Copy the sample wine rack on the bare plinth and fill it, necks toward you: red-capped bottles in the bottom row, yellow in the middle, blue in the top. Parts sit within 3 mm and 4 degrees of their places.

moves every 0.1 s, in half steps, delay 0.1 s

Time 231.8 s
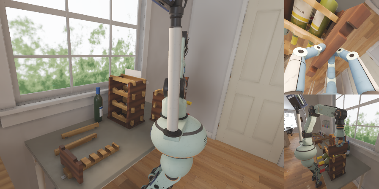C517 R590569616499600498564502577012t500476647i502506645m489505643e563492536

R500502500501496502500
R499506503501490502500
R500508504500490500500
R499510503502494499500
R500510500
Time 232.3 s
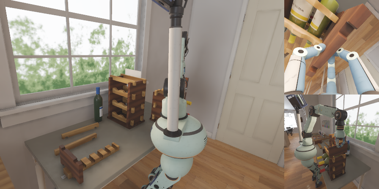C517 R590571617499600498560502580012t500476647i502506645m489505643e563493537

R499510498
R500510500
R500510500
R500510500
R500510500
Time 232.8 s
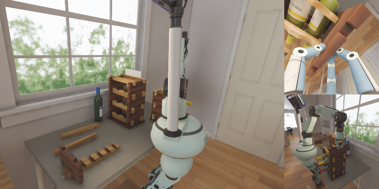C517 R590574617499600499559502581012t500476647i502506645m489505643e563493537

R500510500
R500510500
R498508501
R498504501
hold
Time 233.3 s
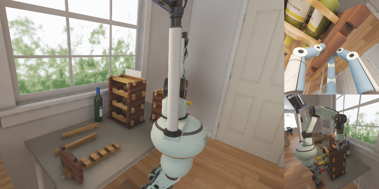C517 R590577617499600499559502581012t500476647i502506645m489505643e563493538

hold
R500502500t500515494i496489495m502495498
Rt500501500i500499500m500499500
Rt500498500i502501500m498501500
Rt500496500i504501500m496502500
Rt500493499i513505500m492505501
Rt500493499i522508501m490506502
Rt500498499m492505502
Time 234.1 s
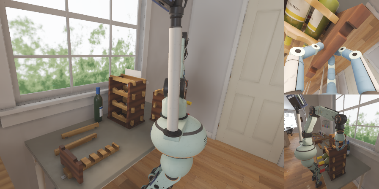C517 R590577617499600499559502581026t500469647i509510645m483509644e563493538

Rt500505500i510503501m496503502
R499486498t500501500i507503501m494504501
R495458496500498500500
R481440481500490500500
R454442451498476501500
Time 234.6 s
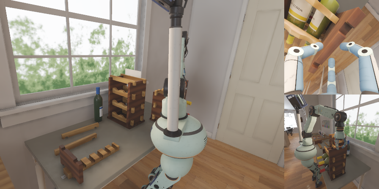C517 R589571616499600499558502582046t500469646i526516647m474515646e563492537

R431462427498466501500i501500500
R421486415500462500500
R419508411500460500500
R416520411498460501500
R417524412498460501500m499501501
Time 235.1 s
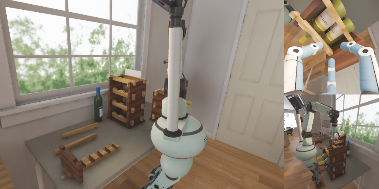C517 R569567595499600499528501596047t500468646i527516647m473515646e552478517

R420526413498460501500
R419528411498460501500
R419526411498460501500
R421526412498460501500
R421528412498462501500
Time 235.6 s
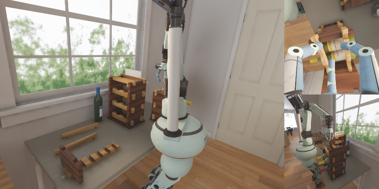C517 R547574570500600499490501599048t500468646i527516647m472516647e543471496

R421528412498462501500
R421526412498460501500
R423526411498460501500
R422528409497460502500
R422528409498460504500
